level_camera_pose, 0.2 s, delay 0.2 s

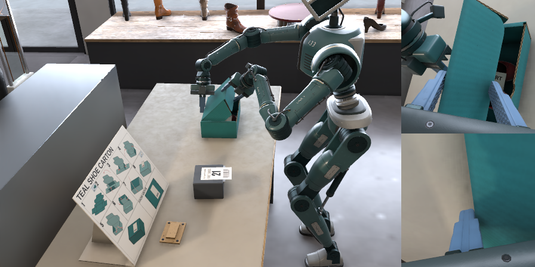R -60 979 1832, -9 91 -41, 100 7 -6, 0. L 71 896 1815, -56 67 49, 73 68 -9, 64. Base. Camera 1060, -4 52 86, 100 7 0
R485745708491591459600507494000 L518724704444567549573568491064 B500500500

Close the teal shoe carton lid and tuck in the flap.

L519732704456577547583554489063
